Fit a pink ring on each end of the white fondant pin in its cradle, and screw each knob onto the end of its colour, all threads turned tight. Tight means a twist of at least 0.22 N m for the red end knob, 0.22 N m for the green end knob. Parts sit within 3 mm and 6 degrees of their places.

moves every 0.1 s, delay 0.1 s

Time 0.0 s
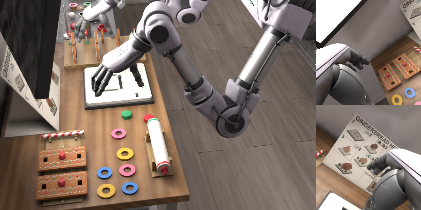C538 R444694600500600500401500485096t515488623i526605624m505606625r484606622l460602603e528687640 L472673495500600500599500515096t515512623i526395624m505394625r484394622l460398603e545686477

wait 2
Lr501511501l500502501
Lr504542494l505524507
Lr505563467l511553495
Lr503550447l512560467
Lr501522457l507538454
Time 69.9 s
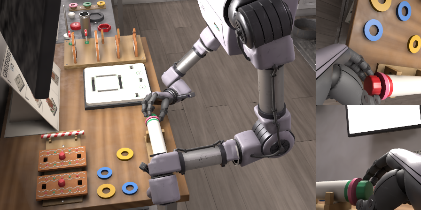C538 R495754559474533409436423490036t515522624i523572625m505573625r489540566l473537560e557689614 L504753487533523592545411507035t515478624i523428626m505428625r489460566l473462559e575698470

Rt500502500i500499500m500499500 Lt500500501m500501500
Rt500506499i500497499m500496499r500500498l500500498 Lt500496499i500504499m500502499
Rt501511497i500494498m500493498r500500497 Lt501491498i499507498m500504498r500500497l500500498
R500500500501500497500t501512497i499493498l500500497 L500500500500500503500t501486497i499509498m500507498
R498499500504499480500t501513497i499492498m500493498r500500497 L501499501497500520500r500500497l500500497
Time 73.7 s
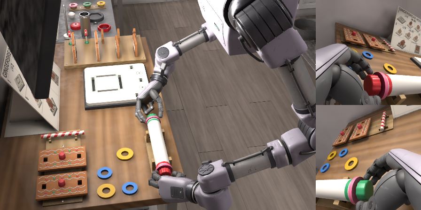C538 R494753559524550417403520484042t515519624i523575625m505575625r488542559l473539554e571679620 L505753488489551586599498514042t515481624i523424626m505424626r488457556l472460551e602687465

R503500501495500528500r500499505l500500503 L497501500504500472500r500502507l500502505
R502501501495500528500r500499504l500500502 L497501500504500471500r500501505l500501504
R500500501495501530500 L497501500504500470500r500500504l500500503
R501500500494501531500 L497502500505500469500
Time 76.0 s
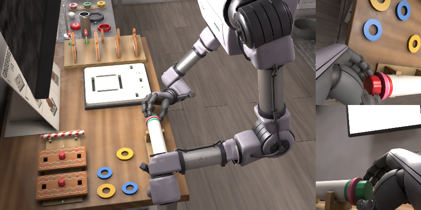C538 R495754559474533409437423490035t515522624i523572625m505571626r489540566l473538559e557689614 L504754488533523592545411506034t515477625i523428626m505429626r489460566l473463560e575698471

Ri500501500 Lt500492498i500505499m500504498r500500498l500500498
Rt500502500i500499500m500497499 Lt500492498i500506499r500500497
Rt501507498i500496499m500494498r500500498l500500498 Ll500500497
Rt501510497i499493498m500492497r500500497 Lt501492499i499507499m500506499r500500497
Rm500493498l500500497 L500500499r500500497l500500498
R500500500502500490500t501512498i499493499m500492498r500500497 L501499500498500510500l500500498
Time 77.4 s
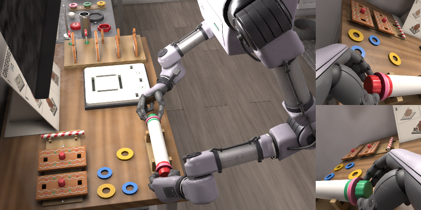C538 R494753559514551415401500484031t515524624i523571625m505570625r488541557l473539553e571678622 L505753488499550586596477514031t515476624i523429625m505430625r488458557l473461552e600688468

R498500500505500473500 L504500500496500528500
R498501499505500471500 L504500501496500529500
R497502500506500468500 L504501501496500532500
R497502500506500466500 L504502500496500534500
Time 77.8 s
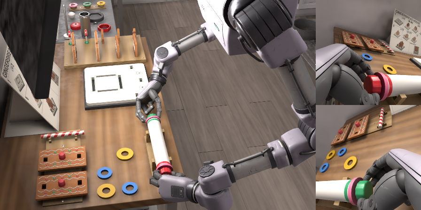C538 R494753559534546418410542486031t515524624i523570625m505570626r488542556l472540551e568682617 L505753488478551583597520513031t515476624i523429625m505430625r488458556l472460551e602687460

R497502500507500462500 L504502500495500537500
R498503500507500459500 L504503500494500541500
R498503500506499465500 L503502499495499536500
R499501500503499481500 L502501499498499519500
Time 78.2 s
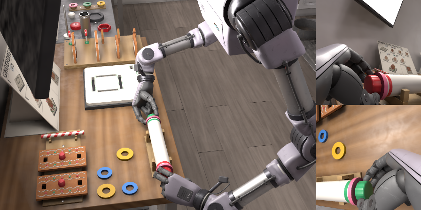C538 R493754559553530421441580491031t515524624i523570625m505569626r488542556l472540551e559689613 L506754488455540580576564510031t516476624i523429625m505430625r488458556l472460551e594690457

hold
L501500500500501501500
hold
hold
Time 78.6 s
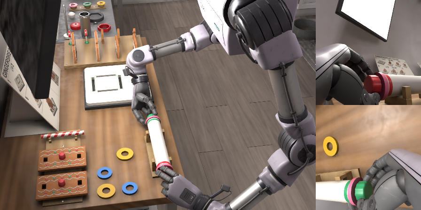C538 R493754558558523422455589493031t515524624i523570625m505569626r488542556l472540551e554691610 L506754488448534578564577510031t516476624i523429625m505430625r488458556l472460551e589693457

R501500500500500501500t501507499i500496500m500496499 L500499499501500498500t500493499i500505499m500504499
R501500500499500504500t500501500i500499500m500499500 L500499499501500496500t500499500i500501500m500501500
R501499500498500509500t500499500i500501500m500501500 L500499500501501491500t500501500i500499500m500499500
R501498501497500516500 L500499500502501485500
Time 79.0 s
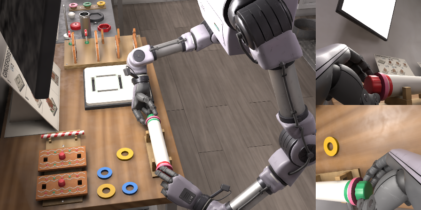C538 R493754558558524422453588493033t515523624i523571625m505570626r488542556l472540551e554691611 L506754488449534579566575510032t515477624i523429625m505430626r488458556l472460551e590692457

R502498500496500525500t499499500i500501500m500501500 L500499500504500475500t501500500i500498500m500499500
R503498500495500533500i500501500 L498499500505500467500t501500500m500499500
R504498501494500535500t500496500i500504500m500504500 L498498500505500464500t500504500i500496500m500496500
R504498501494501535500t500496500i500503500 L497498500505499465500t500503500m500496500
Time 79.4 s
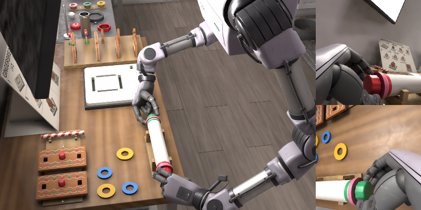C538 R494753558547539421426566488036t515521624i523572625m505571626r488542556l472540551e564686615 L506754488465545582588547512036t516478624i523427625m505428626r488458556l472460551e599688457

R504498501494501535500t500498500 L496498499505499466500i500497500m500497499
R504499501495501533500t500499500m500502499r500499505l500499504 L495499499504499467500t500501500i500499500r500501504l500501503
R503500501495501530500r500498506l500498506 L495500499504499470500i500501500r500501505l501502505
R502501501495500528500i500501500r500498506l500498507 L496500499504499472500t499501500r500500506l500502506
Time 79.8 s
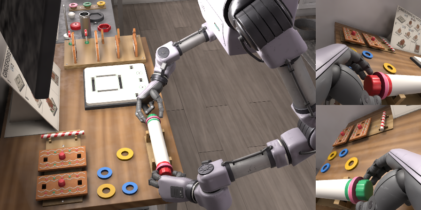C538 R495753559524550417403520484042t515518624i523575625m505575626r488542557l472539552e571679620 L505753488489551585599497514042t516481624i523423625m505424625r488458557l472461552e602687465

R503501501495500527500r500499505 L498500499503500472500r500501506l500501505
R502500501495500528500 L497501500504500471500r500501505
R502500501495500529500l500500501 L497502501504500470500l500500502
R501501501494500531500 L497502500505501469500
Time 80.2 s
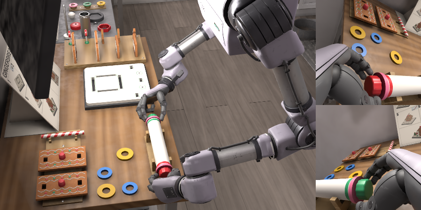C538 R495754559503551414404478484043t515518624i523576625m505576625r489540565l473537558e569678624 L505753488509546588589456514042t515482624i523424625m505424625r489460565l473463558e595691470

R501502500493500537500r500500501l500500501 L497502500506501464500
R502502500492500541500 L497503499506501459500
R501501500494500530500 L497502499504501470500
R500500499497500512500 L498500500502501488500
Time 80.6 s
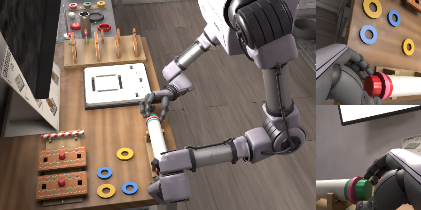C538 R495754559478538410429431488043t515518624i523576625m505576625r489540566l473537559e560686616 L504754488529528591554416509042t515482624i523424625m505424625r489460566l473463559e579697471

hold
hold
hold
hold
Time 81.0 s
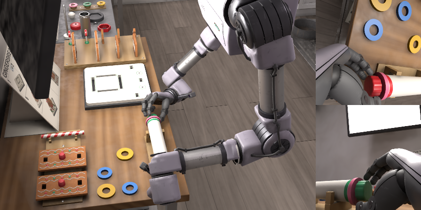C538 R495754559474533409436423490043t515518624i523576625m505576625r489540566l473537559e557689614 L504754488532524592545411507042t515482624i523424625m505424625r489460566l473463559e575698471

hold
R499500499
hold
hold
hold
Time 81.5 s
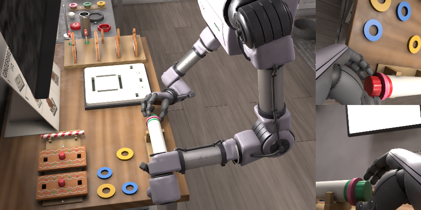C538 R495754559474533409436424490043t515518624i523576625m505576625r489540566l473537559e557689613 L504754488532523592545411507042t515482624i523424625m505424625r489460566l473463559e575698471

Rt500501500i500499500m500499500 Lt500499500i500502500m500501500
Rt500505500i500495500m500495500 Lt500495500i500505500m500504500
hold
Rt500504500i500495500m500495500 Lt500496500i500505500m500504500
Rt500499500i500499500m500499500 Lt500496500m500504500
